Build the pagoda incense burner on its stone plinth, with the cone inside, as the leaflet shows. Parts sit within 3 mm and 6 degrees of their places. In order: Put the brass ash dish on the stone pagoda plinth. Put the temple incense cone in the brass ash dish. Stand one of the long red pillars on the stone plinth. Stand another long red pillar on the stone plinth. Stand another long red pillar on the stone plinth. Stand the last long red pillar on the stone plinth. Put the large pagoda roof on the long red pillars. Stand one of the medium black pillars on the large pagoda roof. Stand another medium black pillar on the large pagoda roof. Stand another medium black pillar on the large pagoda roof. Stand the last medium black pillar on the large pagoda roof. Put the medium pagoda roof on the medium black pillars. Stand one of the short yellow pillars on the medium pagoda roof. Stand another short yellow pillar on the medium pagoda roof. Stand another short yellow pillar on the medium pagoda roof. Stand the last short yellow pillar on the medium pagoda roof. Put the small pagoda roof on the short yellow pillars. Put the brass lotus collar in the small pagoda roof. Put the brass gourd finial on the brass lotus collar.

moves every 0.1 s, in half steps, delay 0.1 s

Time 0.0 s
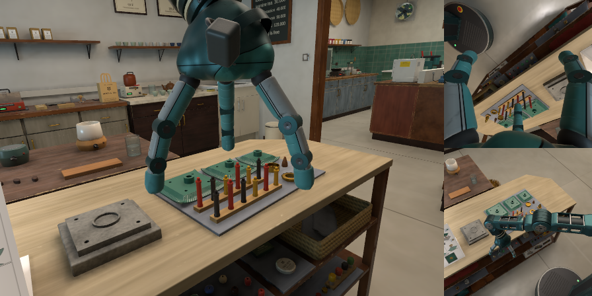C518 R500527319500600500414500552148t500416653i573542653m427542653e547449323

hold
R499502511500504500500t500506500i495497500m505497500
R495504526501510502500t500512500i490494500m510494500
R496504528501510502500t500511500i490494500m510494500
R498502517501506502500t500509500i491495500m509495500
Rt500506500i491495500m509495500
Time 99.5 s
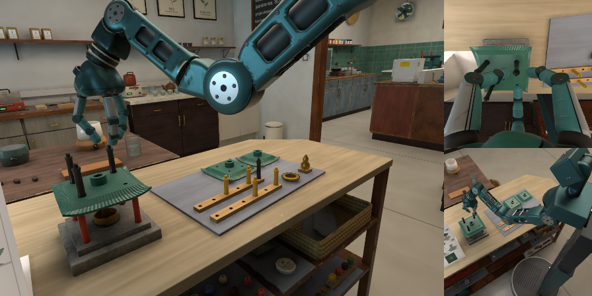C518 R436535391500600500599500512036t500474652i522513652m477513653e505510367

R591506549499518498500
R600514552499522498500
R603518553500522500500
R601522554500524500500
R601524554499524498500
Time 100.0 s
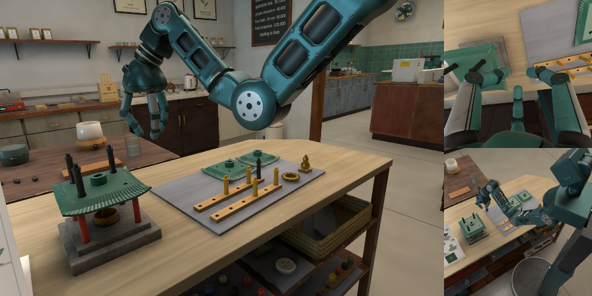C518 R458537403499600500600501496036t500474652i522513652m477513653e519519371

R601526554499526498500
R601528554501526497500
R600530552501528497500
R600532552501528497500
R600534552500530500500
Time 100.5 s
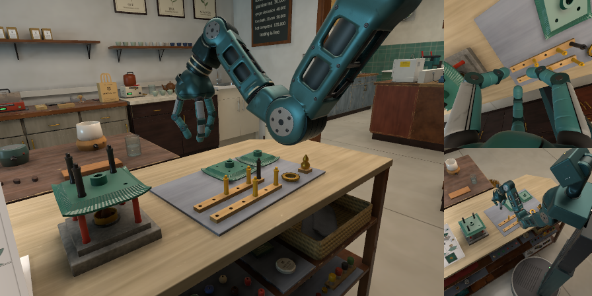C518 R485543416500600500596500473036t500474652i522513652m477513653e535526371

R599536551500530500500
R598538552502530499500
R598540552501530497500
R591544549501528497500
R584548544502526499500
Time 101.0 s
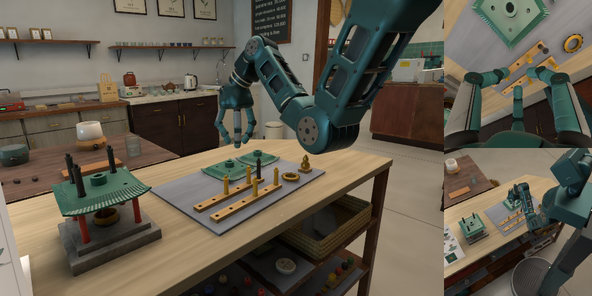C518 R510553429500600500586500449036t500474652i522513652m477513653e548531369

R560548532502518499500
R537544520500512500500
R517532509
R506520503
hold
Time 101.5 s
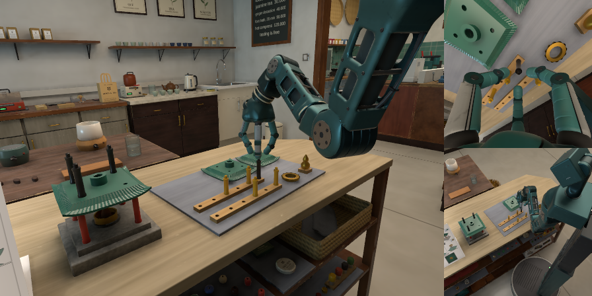C518 R525564436500600499577500437036t500474652i522513652m477513653e554533367

hold
hold
hold
R498514501t500502500i498499500m502499500
R498526501t500504500i496498500m505497500
R500534500t500504500
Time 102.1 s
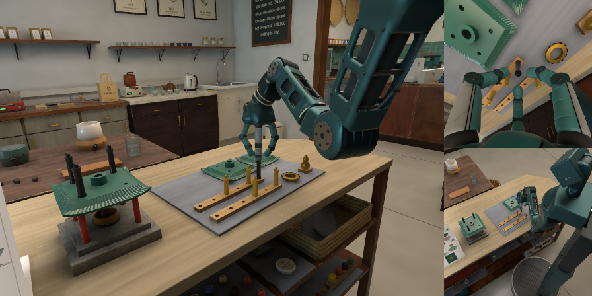C518 R525566436500600500577500437035t500474652i522513652m478513653e554533366

R500532500t500504500i496497500m505497500
R500526500t500504500i496497500m505497500
R500516500t500504500i496497500m505497500
R500508500t500504500i495497500m505497500
Rt500504500i495497500m505497500
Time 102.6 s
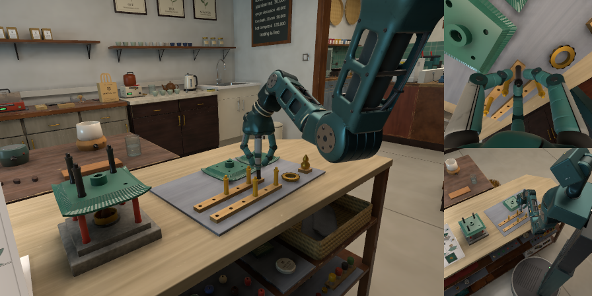C518 R525573436500600500578500437020t500481652i516509653m485509653e555534364

Rt500504500i495497500m505497500
Rt500504501i495497500m505497500
Rt500501500i498499499m502499499
Rt500504498i493496496m507496496
R500498500t500508495i488493493m512493492
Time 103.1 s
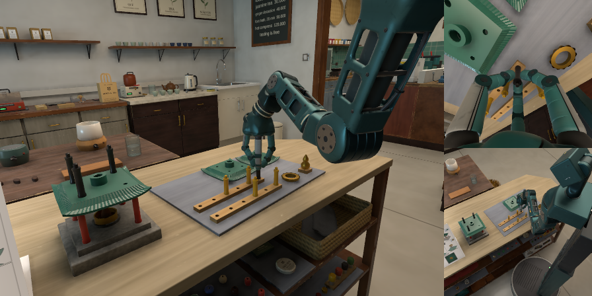C518 R525573436500600500578500437011t500485653i512507654m489506654e555534364

R500486500t500511494i486492491m515491490
R495468499m514492491
R477452497500494500500
R454440492500488500500t500509495
R426438485500480500500
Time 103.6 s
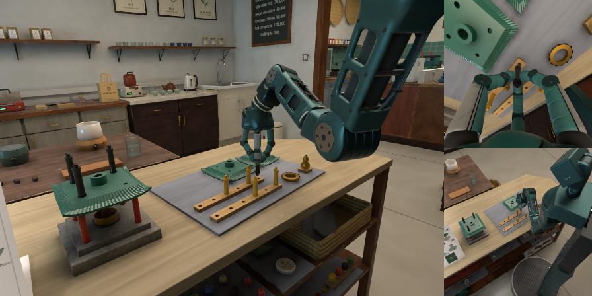C518 R523567436500600500578500438009t500486652i511506652m490506652e554533366

R407442476500476500500
R396448468500472500500
R396452461500472500500
R397458451500472500500
R399460446498470501500
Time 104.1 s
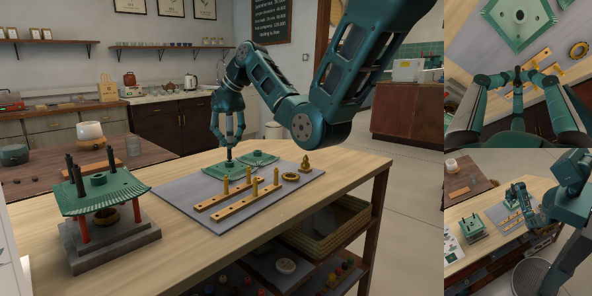C518 R500553430500600501590500456009t500486652i511506652m490506652e543529372

R402464439498470501500
R406464435498472501500
R410468425500472500500
R414470421500472500500
R420472415498470501500
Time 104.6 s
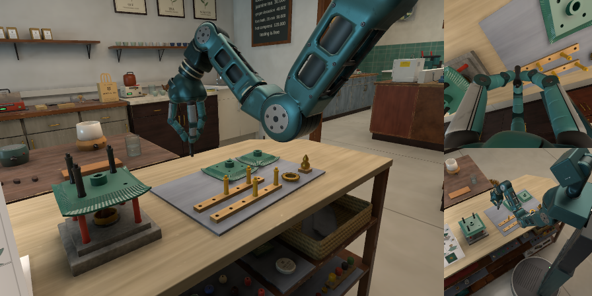C518 R475544415501600500598500480009t500486652i511506652m490506652e529524372

R424472410498470501500
R430476404498472501500
R435478401501472502500
R444484401500472500500
R451486406498474501500
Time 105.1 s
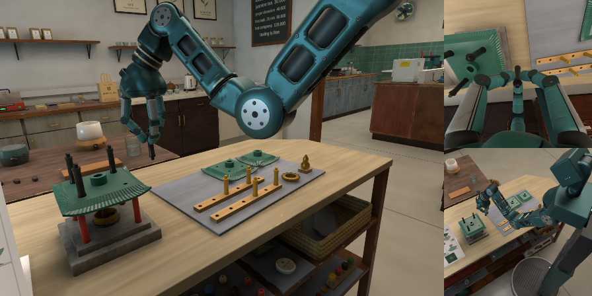C518 R455537392500600501600500506009t500486652i511506652m490506652e517520365

R464496424498480501500
R478506446498486501500
R488512472
R497512490
R500508500
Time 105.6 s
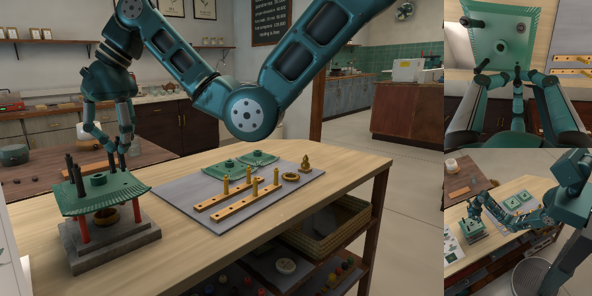C518 R447537374500600500598500521009t500486652i511506652m490506652e512519358

hold
hold
hold
R502508499
R502516499
R503520501
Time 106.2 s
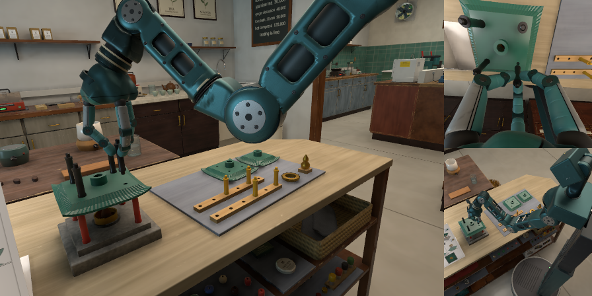C518 R447538374500600500598500521009t500486652i511506652m490506652e513520358

R501518502
R500518500
R500518500
R500518500
R500516500
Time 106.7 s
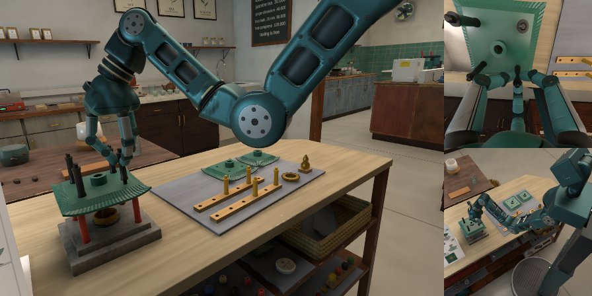C518 R447543374500600500598500521009t500486652i511506652m490506652e515522357

hold
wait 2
Rt500505498i494496496m507496496
Rt500501500i499500500m501500500
Rt500499500i501500500m499500500
Rt500498500i501501500m499501500
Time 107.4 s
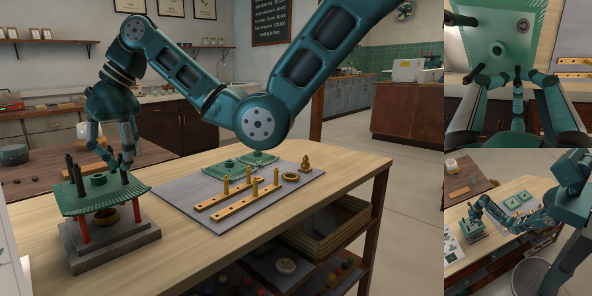C518 R447545374500600500598500521010t500485652i511507652m490506653e516522357

R500500500t500498499i502501499m498501499
Rt500497500i502501500
Rt500491500i508505500m490506500
Rt500486500i512507500m486508500
Rt500487500i513507500m486508500
Rm491505500
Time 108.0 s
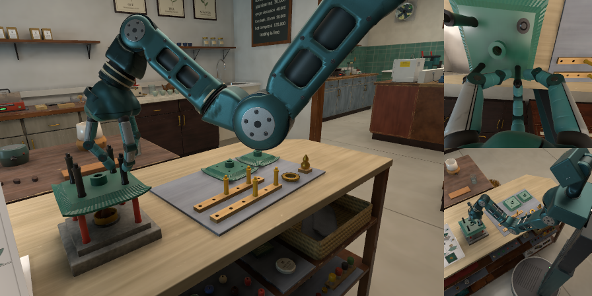C518 R447545374500600500598500521029t500475652i519511652m481511652e516522357

Rt500497501
R500490500
R500474500
R501456502
R502442503
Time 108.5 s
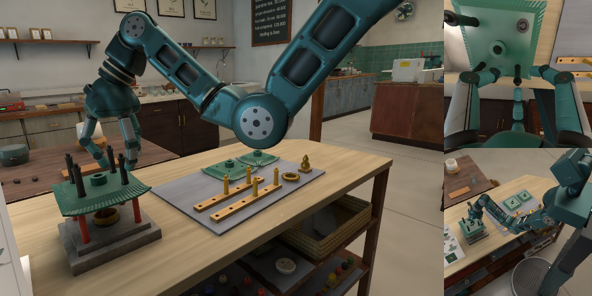C518 R447543374500600500598500521048t500467653i528516652m472516652e515522357

R509448516500506500500
R521464536500514500500
R538490561500522500500
R553506582500530500500
R562522594499536498500
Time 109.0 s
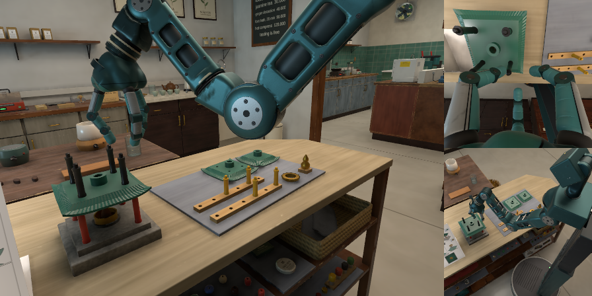C518 R451533381500600500599500513048t500467653i528516652m472516652e514519362

R561530596499538498500
R561534596502538499500
R560536595502536499500
R559538593502536499500
R559542593502536499500
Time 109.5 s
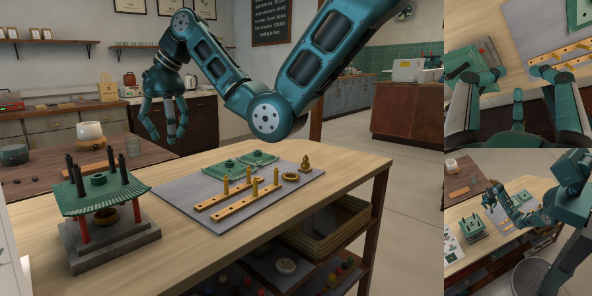C518 R467540405500600500598500480048t500467653i528516652m472516652e525523369

R561544592502536499500
R561544592500536500500
R558544591501534502500
R558546591503534501500
R557550589502534499500
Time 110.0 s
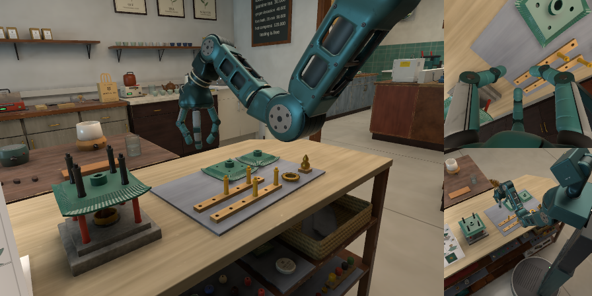C518 R483551428500600499587500451048t500467653i528516652m472516652e534525374

R555550590502532499500
R554550589502530499500
R552550581503528501500
R544548567503522501500
R531544549503516501500
